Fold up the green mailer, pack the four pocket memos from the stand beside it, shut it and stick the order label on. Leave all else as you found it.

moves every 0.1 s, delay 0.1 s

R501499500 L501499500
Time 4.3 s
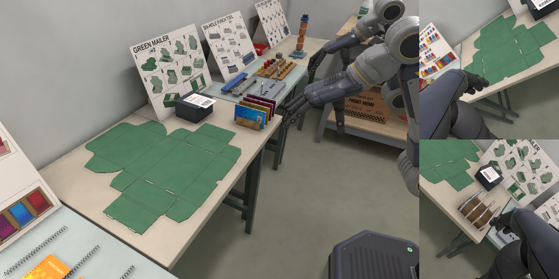C536 R603592472500600500406500533096t515488623i521606624m504606625r487607622l472604602e665607464 L562587384500600500594500467096t515512623i521394624m504394625r487393622l472396602e620602361

B501502499
B505508497
B509517495
B514525492
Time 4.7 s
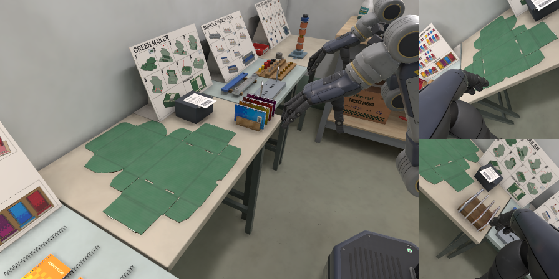C536 R602592471500600500406500534096t515488623i521606624m504606625r487607622l472604602e664607463 L560586384500600500594500466096t515512623i521394624m504394625r487393622l472396602e618602360

B518533490
B522539488
R500500498 B526545485
B529550483
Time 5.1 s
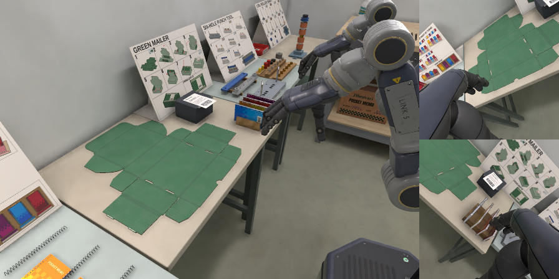C536 R591592462500600500407500537096t515488623i521606624m504606625r487607622l472604602e654607454 L546586376500600500593500463096t515512623i521394624m504394625r487393622l472396602e606602352

B531554482
B532557482
B533559481
B534560481
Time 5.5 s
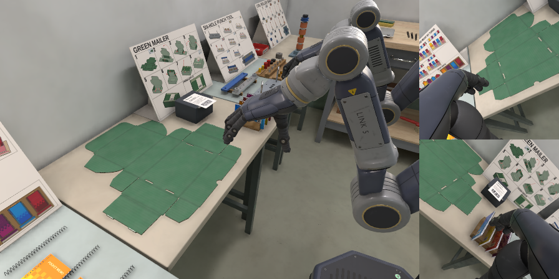C536 R573592450500600500409500542096t515488623i521606624m504606625r487607622l472604602e637607439 L524586367500600500591500458096t515512623i521394624m504394625r487393622l472396602e583602340

B534559481
B533557482
B531554483
B529550484
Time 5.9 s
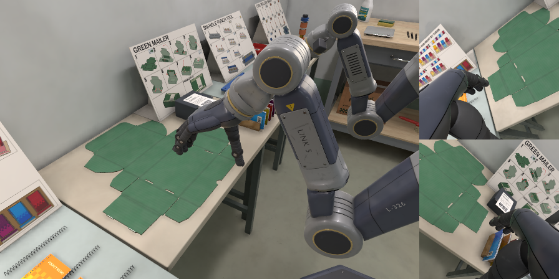C536 R554592438500600500412500547096t515488623i521606624m504606625r487607622l472604602e617607423 L500587357500600500588500453096t515512623i521394624m504394625r487393622l472396602e557602327

B526545485
B522539487
L503499501 B518533489
B514526492
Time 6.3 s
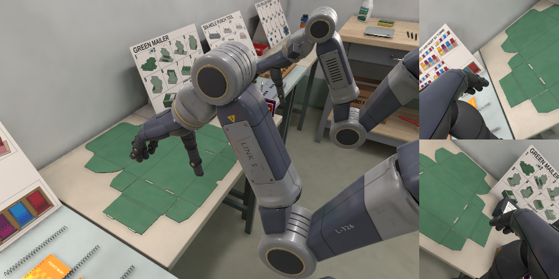C536 R539592430501600500414500551096t515488623i521606624m504606625r487607622l472604602e600607412 L482587351500600500586500449096t515512623i521394624m504394625r487393622l472396602e536602319

B510518494
B505509497
hold
hold
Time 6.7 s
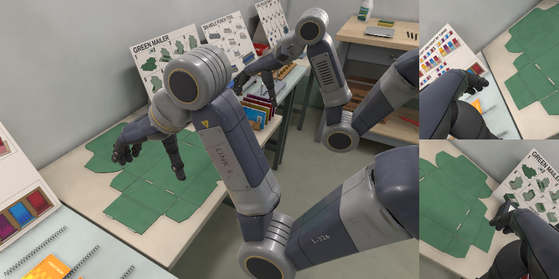C536 R534592427501600500415500552096t515488623i521606624m504606625r487607622l472604602e594607407 L476587350501600500585500448096t515512623i521394624m504394625r487393622l472396602e528602315

hold
hold
hold
hold
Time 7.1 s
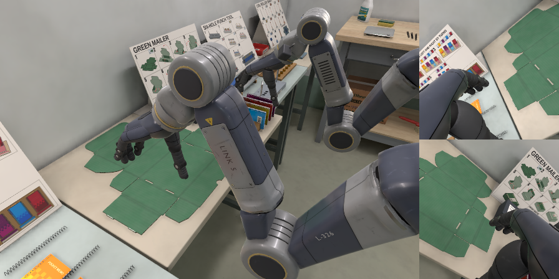C536 R535592428500600500415500552096t515488623i521606624m504606625r487607622l472604602e594607407 L477586350500600500585500448096t515512623i521394624m504394625r487393622l472396602e528602315

hold
hold
hold
R501503500e500503500 L501503500e500503500
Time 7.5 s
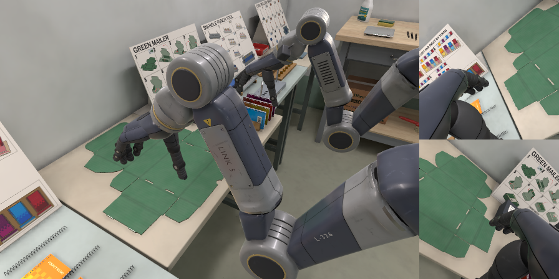C536 R535592428500600500415500552096t515488623i521606624m504606625r487607622l472604602e594607407 L476587350500600500585500448096t515512623i521394624m504394625r487393622l472396602e528602315

R501509499e500509500 L500509499e500509500
R501516499e500516500 L501516499e500516500
R501521500e501521499 L501521500e501521500
R501526500e504523498 L501525500e503524499
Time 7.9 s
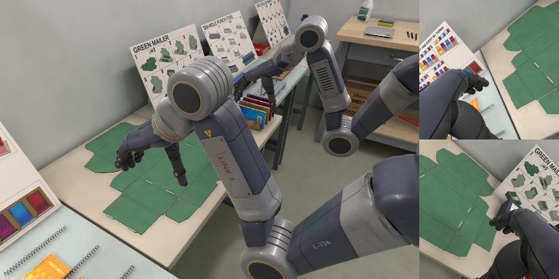C536 R535598427500600500415500552096t515488623i521606624m504606625r487607622l472604602e594611407 L476592350500600500585500448096t515512623i521394624m504394625r487393622l472396602e528606315

R501523500e502522499 L501523500e502522499
R501520500e500520500 L501520499e500520500
R501519499e499519501 L501518499e499519500
R501519499e499520500 L501519500e499520500
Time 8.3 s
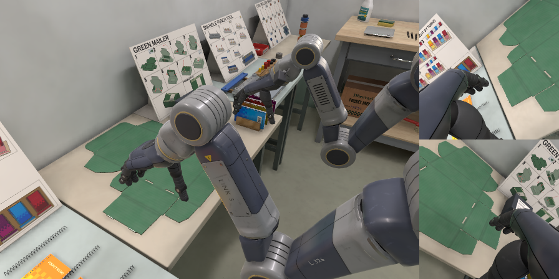C536 R535608428500600500415500552096t515488623i521606624m504606625r487607622l472604602e595621407 L476602350500600500585500448096t515512623i521394624m504394625r487393622l472396602e529616315

R501521500e500521500 L501521500e500521500
R501520500e500521500 L501521500e500521500
R501520499e500520500 L501520500e500520500
R501518499e499519501 L501518499e499519501
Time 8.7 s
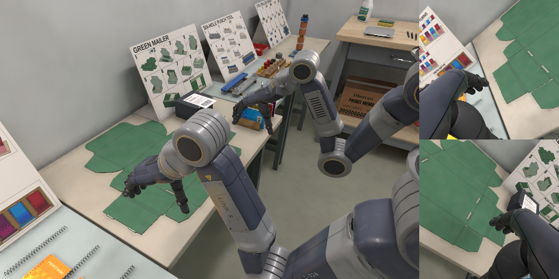C536 R535617428500600500415500552096t515488623i521606624m504606625r487607622l472604602e595630406 L476612350500600500585500448096t515512623i521394624m504394625r487393622l472396602e529625315

R501519500e499520501 L501519499e499519501
R501520500e499520500 L501519500e499520500
R500518499e497519501 L501517500e498519501
R500512499e494516504 L501512499e495515503
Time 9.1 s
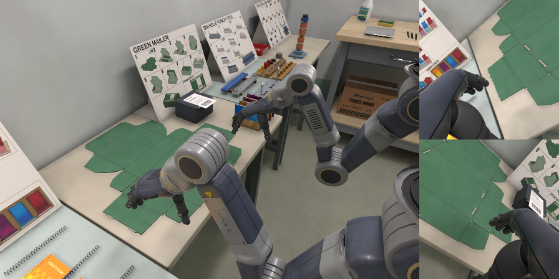C536 R535626428500600500415500552096t515488623i521606624m504606625r487607622l472604602e595639406 L476620350500600500585500448096t515512623i521394624m504394625r487393622l472396602e529634315

R501505500e495508503
L501501500
L501500500
hold
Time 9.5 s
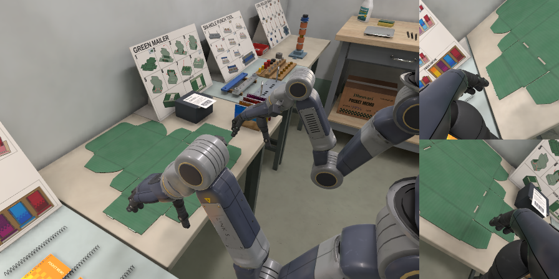C536 R534628428500600500415500552096t515488623i521606624m504606625r487607622l472604602e593643408 L476622350500600500585500448096t515512623i521394624m504394625r487393622l472396602e528638316

hold
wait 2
Li501500500r500516501l500505502
Li502500500m501500500r500543492l502529507
Li502500500m502500500r502562465l506558491
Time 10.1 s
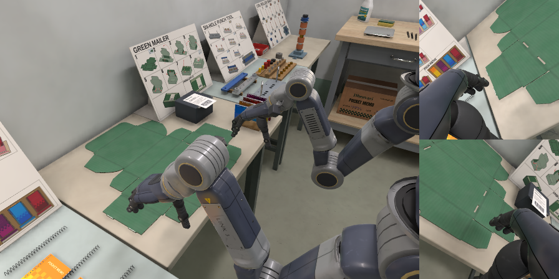C536 R534628428500600500415500552096t515488623i521606624m504606625r487607622l472604602e593643407 L476623350500600500585500448096t515512623i521394624m504394625r487397622l472397603e528638315

Lr503547448l507558463
Ll505532455
Ll501507468
Ll500500490
